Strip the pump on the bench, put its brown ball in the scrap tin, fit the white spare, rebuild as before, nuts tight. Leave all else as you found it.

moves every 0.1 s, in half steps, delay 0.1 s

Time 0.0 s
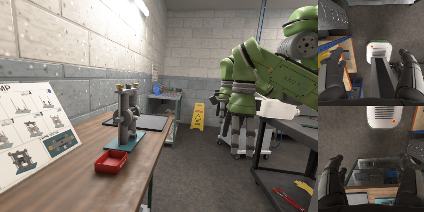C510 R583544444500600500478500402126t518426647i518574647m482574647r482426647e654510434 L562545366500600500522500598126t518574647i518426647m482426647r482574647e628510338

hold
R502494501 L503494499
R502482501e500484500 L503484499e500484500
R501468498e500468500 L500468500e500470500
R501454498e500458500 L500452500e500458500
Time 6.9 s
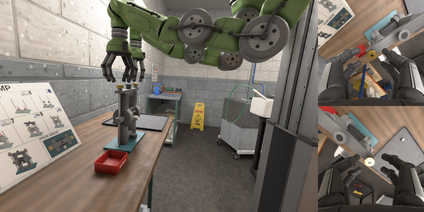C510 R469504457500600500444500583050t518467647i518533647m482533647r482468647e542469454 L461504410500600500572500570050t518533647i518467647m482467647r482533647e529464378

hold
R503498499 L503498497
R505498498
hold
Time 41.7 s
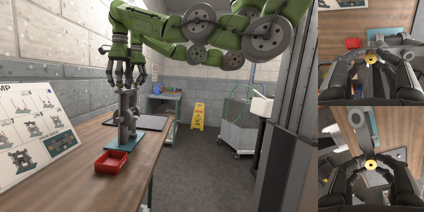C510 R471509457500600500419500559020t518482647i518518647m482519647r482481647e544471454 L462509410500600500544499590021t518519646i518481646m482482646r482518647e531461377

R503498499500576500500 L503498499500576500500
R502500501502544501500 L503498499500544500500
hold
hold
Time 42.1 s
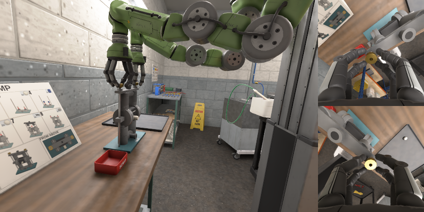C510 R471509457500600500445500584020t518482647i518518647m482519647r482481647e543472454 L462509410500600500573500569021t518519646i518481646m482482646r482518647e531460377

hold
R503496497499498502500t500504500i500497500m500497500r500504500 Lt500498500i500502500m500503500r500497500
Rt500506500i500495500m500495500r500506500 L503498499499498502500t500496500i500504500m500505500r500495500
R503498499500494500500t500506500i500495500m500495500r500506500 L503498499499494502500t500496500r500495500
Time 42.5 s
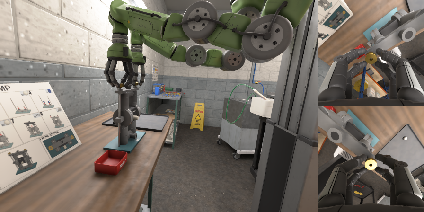C510 R471509457500600500444500583017t518484647i518517647m482518647r482483647e543472454 L462509410500600500573500569020t518518646i518482646m482483647r482517647e531460377

R503500499500490500500t500505500i500495500m500494500r500506500 L503498499500490500500t500496500i500504500m500505500r500495500
R503498499500478500500t500501500i500495500m500494500 L503500499500478500500t500496500i500504500m500505500r500495500
R503498499500464500500t500504498i500496498m500496498r500505498 L503500499500462500500t500496500i500504500
R503498499500440500500i500496498m500497498 L503500499500440500500t500497500i500504500m500501500r500500499
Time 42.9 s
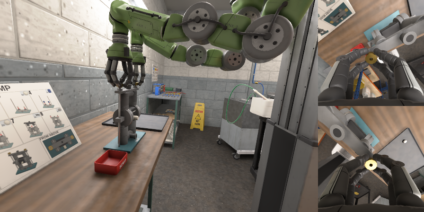C510 R471509457500600500435500576007t518489647i518512647m482511647r482488647e544472454 L462509410500600500564500577009t518512646i518487646m482488647r482512647e531460377

R503498499500418500500t500505498i500495498m500496498r500506497 L503498499502420501500t500498499i500503499m500505498r500495498
R503496499500402500500m500496499r500506498 L503498499502402501500t500497498i500504498m500507497r500494498
R503496499500392500500t500505499i500494498m500495498r500506498 L503498499500390500500t500495498i500506498m500509497r500492498
R502496501500386500500i500494498m500494498r500507498 L501496498500386500500i500506498m500509497
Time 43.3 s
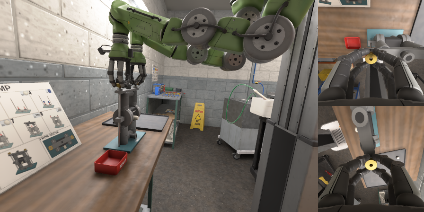C510 R471509457500600500403500526003t519491646i518510646m482510646r482490646e544470453 L462509410500600500509500600005t518511646i518489646m482490646r482509646e531464377

R502496501500384500500t500505498i500493497r500507497 L501496498500386500500r500493498
R503496499500384500500m500494497r500508497e497488501 L501496498500386500500m500509496r500493497e492512503
R503496499500386500500m500495498r500507497e496498500 L503498499500384500500t500496498e495502502
R503496499500386500500r500506498e496502500 L503498499500384500500e497498501
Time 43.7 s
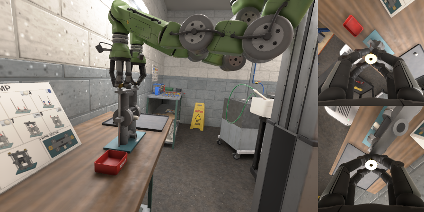C510 R471509457500600500416500446002t519492646i518510646m482509646r482491646e545466453 L462509410500600500433500574004t518510646i518490646m482490647r482509646e530468378

R503496499500384500500r500507497 L503496499500386500500
R503496499500384500500m500494497e497492501 L503496499500386500500e495500502
R503496499500386500500e496498500 L501496498500384500500e495494502
R503496499499386502500e496504500 L503496499500384500500e496494500
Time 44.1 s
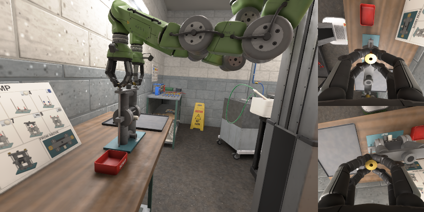C510 R470508457500600500482500402002t519492646i518510646m482509646r482492646e545466454 L462508410500600500400500501004t519510646i518490646m482491646r482508646e530468378

R503498497500386500500m500494498e497506501 L503496499500386500500e495498502
R503498499500386500500e492502499 L503496499500386500500e496498500
R503498499500384500500e493500501 L501498498500386500500e496498500
R503498499500386500500e496500500 L503498499500386500500e496498500
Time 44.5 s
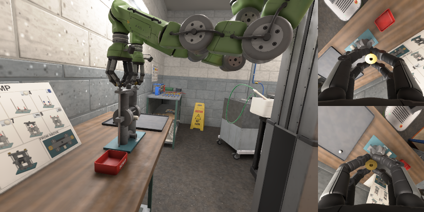C510 R470508457500600500559500420002t519492646i518510646m482509646r482492646e545466454 L462508410500600500431500428003t519510646i518490646m482491646r482508646e529468378

R503498497500384500500e494500499 L503498499500384500500e496498500
R503498499500384500500e494498499 L503498499500384500500i500506497m500506498e496500500
R504498500499386502500 L503498499500386500500e496502500
R504498500499386502500e504492502 L503498497502386501500e496500500
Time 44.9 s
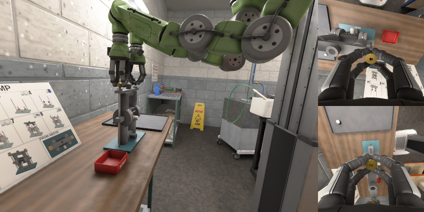C510 R470508457501600500599499489002t519492646i518510646m482509646r482492646e545466454 L462508410500600500507500400003t519510646i518490646m482492646r482508646e529467378

R503498499499386502500e500500500 L503498497502386501500e496500498
R503498499502386501500e496506500 L503498497500386500500e496498500
R503498499502386501500e496506500 L503498499500386500500e495498502
R503498499500384500500e496506500 L502498501500386500500e496500500
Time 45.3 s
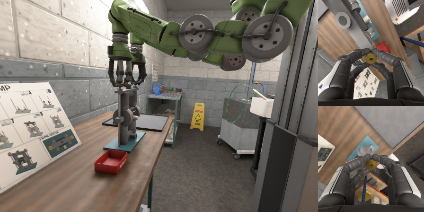C510 R471508457500600500576500565002t519492646i518510646m482509646r482492646e546465454 L462508410500600500577500437003t519510646i518490645m482492646r482508646e529468378

R503498499500386500500 L503498499500386500500
R503496499500386500500e500474500 L503496499502386501500
R503496499500388500500 L503496499502388501500
R503496499500404500500e499486502 L504498500500402500500
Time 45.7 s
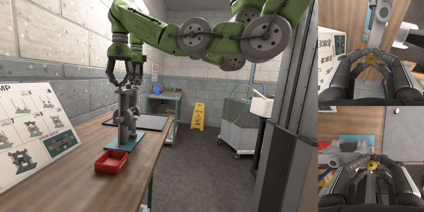C510 R471508457500600500503500600002t519492646i518510646m482509646r482492646e546464453 L462508410500600500599500513003t519510646i518490645m482492646r482508646e529469378

R504498500500424500500 L503498499500424500500
R504494502500456500500 L503494499500458500500
R502490501 L503488499500484500500
R503486499 L503484499
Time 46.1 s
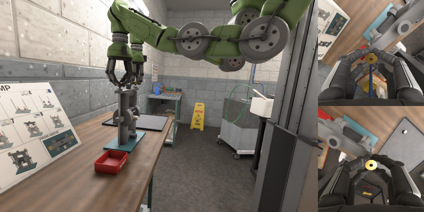C510 R471507457500600500459500591002t519492646i518510646m482509646r482492646e547461453 L462507410500600500583500556003t519510646i518490645m482492646r482508646e528472379

R503484499 L503484499t499498499i501503499m501504498r501497499
R503488499t499503499i500496499m500497499r500504499 L503488499i501503499m501504498r501497499
Li501503499m501504498r501497499
Rr500504498 Lt499497499i501504498m501504498r501496498
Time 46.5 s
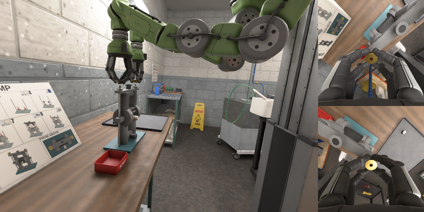C510 R471505457500600500459500591002t519492646i518510646m482509646r482491646e546460453 L462505410500600500583500556004t519510646i518490645m482492646r482508646e528470379

Rr500504498 Lt499496499i501505498m501505498r501495498
R504496500t500502499 L503496497i501506498m501506498r501494498
R506488505500506500500r500503499 L505490489500502500500i501506498m501506498r501494498
R510480517500514500500 L503482473500506500500i501506498m501506498r501494498
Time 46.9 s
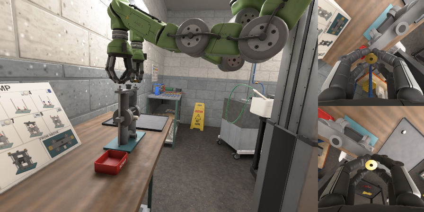C510 R471505457500600500459500591002t519492646i518510646m482510646r482492646e546460453 L462505410500600500583500556004t519510646i518490645m482492646r482508646e528470379

R517484545499534502500 L503486440500516500500t499496498i501506498m501506497r501494498
R528496574500556500500e510516531 L503496405500524500500
R538510591500576500500e517530536 L502512383500528500500e508498468
R544520592500586500500t499503499m500496498r500505498e508518521 L500526377500530500500e517512442
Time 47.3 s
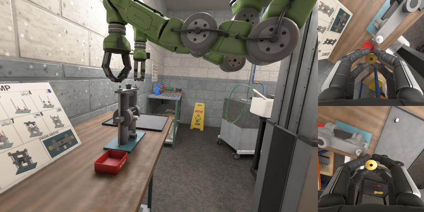C510 R475503469500600500488500599002t519492646i518510646m482510646r482491646e548460457 L462503396500600500589500545003t518510646i518491646m482492646r482508646e530468373

R552544576500592500500i500495498e513506519 L501550380500532500500e518530445
R559564555500592500500e522504510 L502566387500530500500e518544451
R565588531500594500500 L503582394498530499500i501506498m501506498r501494498
R566598519502594501500 L502588398497528501500i501506498m501506498r501494498
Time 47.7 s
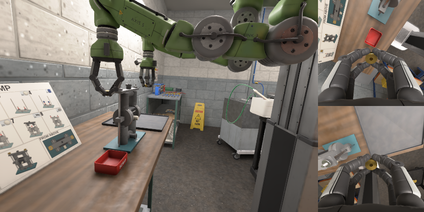C510 R487516484500600499558501581002t519492646i518510646m482510646r482491646e560466462 L462517370500600501598500522003t518510646i518491646m482492646r482508646e535477359

R563610511503592499500 L503596405499528502500i501506498m501506498r501494498
R551608509503586499500 L503598416500528500500i501506497m501506497r501495497
R535614505500580500500 L501606435500526500500i501506497m501507497r501495497
R523618503500576500500 L501614454499526502500i501506497m501506497r501495497e509542484
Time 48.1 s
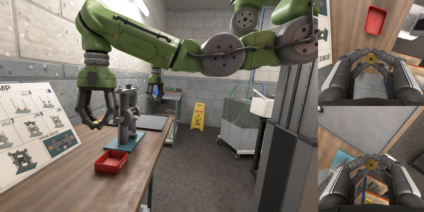C510 R497536486500600500592500538002t519492646i518510646m482510646r482491646e568479460 L462535353501600501600499504003t518510646i518491646m482492646r482508646e537485354

R512622503500570500500 L501624478499526502500i501505498m501506498r501494498
R505620502500562500500 L501628494499524502500i501505498m501506498r501494498
R502604501502546501500 L500614500498518504500i501505498m501506498r501494498
R501588498502528501500 L504600502498512504500
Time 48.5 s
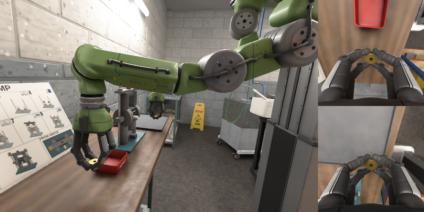C510 R499564486501600500599499488002t519492646i518510646m482510646r482491646e571495460 L461564349501600500599499485003t518510646i518491645m482492646r482508646e538496352

R501560498501512503500 L504570502
R503536499 L502544501i501505498m501506498r501494498
R502516501 L502520501i501505498m501506498r501494498
Li501505498m501506498r501494498
